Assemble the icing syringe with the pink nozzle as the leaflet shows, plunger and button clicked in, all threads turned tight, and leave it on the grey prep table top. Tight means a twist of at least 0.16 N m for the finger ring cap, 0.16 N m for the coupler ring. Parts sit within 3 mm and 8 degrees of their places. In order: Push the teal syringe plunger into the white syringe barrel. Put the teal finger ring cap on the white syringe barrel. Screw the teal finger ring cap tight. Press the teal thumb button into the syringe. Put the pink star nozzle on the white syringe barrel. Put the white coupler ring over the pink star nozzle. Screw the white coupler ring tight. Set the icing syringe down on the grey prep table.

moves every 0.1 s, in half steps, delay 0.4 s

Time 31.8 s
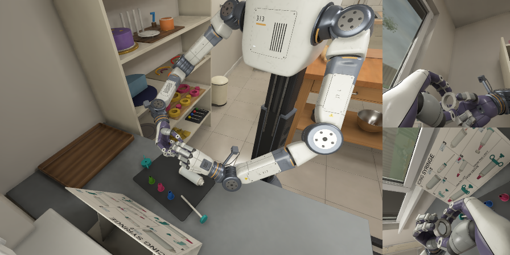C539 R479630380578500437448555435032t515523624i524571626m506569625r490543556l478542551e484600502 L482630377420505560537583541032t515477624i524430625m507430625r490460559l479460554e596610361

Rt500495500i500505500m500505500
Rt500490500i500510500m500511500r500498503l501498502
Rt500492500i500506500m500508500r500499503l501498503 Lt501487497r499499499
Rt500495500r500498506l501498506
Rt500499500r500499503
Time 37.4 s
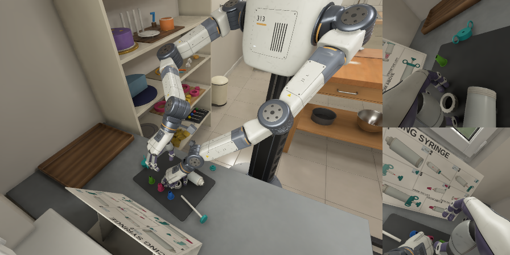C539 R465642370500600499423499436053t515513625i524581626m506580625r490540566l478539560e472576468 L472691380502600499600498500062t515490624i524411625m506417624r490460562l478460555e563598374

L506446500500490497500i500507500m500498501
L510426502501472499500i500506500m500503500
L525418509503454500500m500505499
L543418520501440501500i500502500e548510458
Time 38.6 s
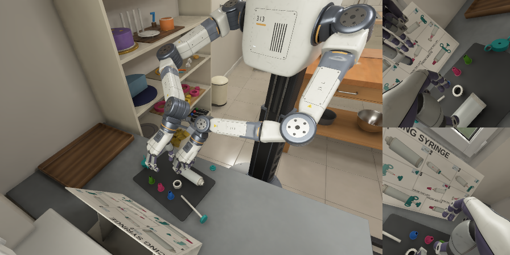C539 R464642370500600499423500436053t515513625i524581626m506580625r490540566l478539560e472576468 L486669388499600501574500567058t515490624i524416625m507417625r490460566l479461559e577605368

hold
hold
hold
Lt500501500i500499500
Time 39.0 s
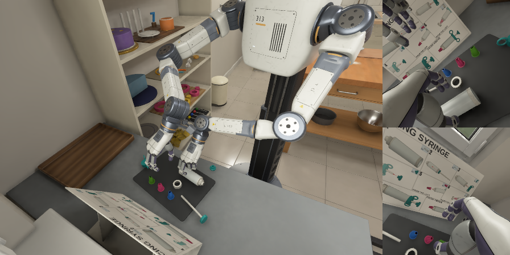C539 R464642370500600499423500436053t515513625i524581626m506580625r490540566l478539560e472576468 L487675390499600500564500577058t515490624i524416625m507417625r490460566l479461559e576607372

Lt500505501i499494502m499496501r500501505l500500501
Lt500513500i498486501m499489501r499499524l501502514
Lt500519499i497484500m498482501r498474550l499490538
Lt501517498i498485498m498481500r496443550l494459547
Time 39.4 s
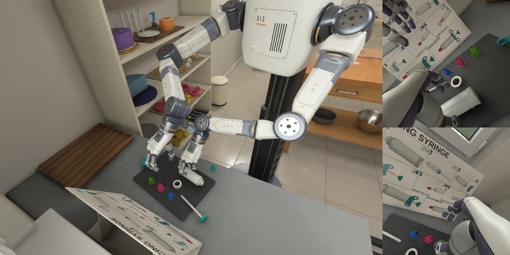C539 R464642370500600499423500436053t515513625i524581626m506580625r490540566l478539560e472576468 L487675390500600500564500577058t515490624i524416625m507417625r490460566l479461559e576607372

Lr499441531l492438530
Lm499494499r499456507l494448508
Lr501481498l499473495
Lr500491498l501490496
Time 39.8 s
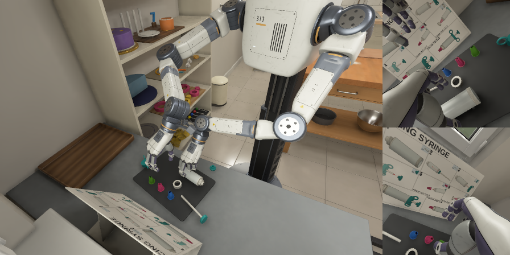C539 R464642370500600499423500436053t515513625i524581626m506580625r490540566l478539560e472576468 L488675390500600500564500577088t515505625i522400626m505403626r489452604l479460586e576607372

Lr500496499l500494497
hold
hold
Ll500499499
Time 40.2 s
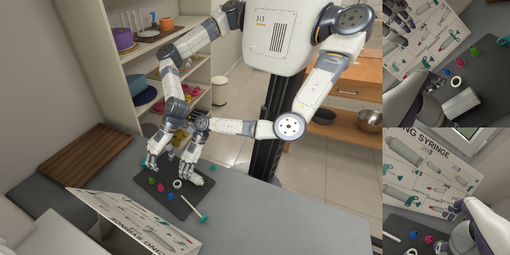C539 R464642370500600499423500436053t515513625i524581626m506580625r490540566l478539560e472576468 L487675390500600500564500577096t515512623i521396625m504394625r488396622l472401605e576607372

L500502500t499486501i500509500m500509500r500510500l500507504
L500506500t499484501i500511500m500512500r500513500l500509505
L499510499t500486501i500512500m500512500r500512500l500511505
L499512499t500489500i500511500m500512500r500512500l500511503
L499512499t500494500i500506500m500512500r500511500
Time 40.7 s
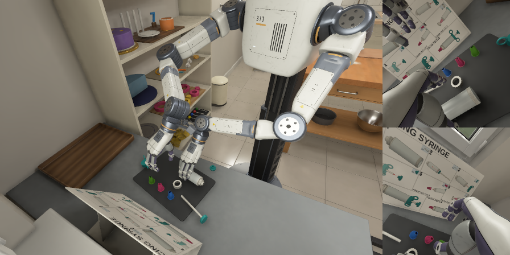C539 R464642370500600499423500436053t515513625i524581626m506580625r490540566l478539560e472576468 L487675390500600500564500577096t516512623i521396625m504394625r487393621l472397603e576607372

L500510500500498500500t500495500i500505500m500505500r500505500l500505501
L499510499i500503500m500505500r500504500l500501500
L499510499t500494500i500504500m500501500
L499510499t500499500i500502500m500502500
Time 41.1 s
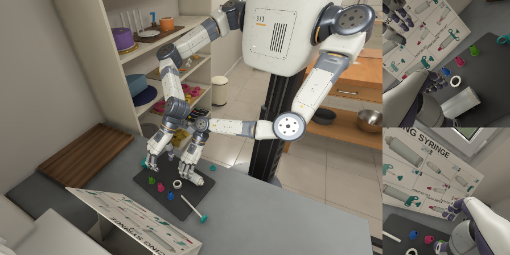C539 R464642370500600499423500436053t515513625i524581626m506580625r490540566l478539560e472576468 L487677390500600500564500577068t515494625i521412625m504410625r488410621l472412609e576607373

L500512500t500492500i500505500m500502500
L500512500t500502500i500499500m500501500
L500512500i500499500
L499510499i500498500
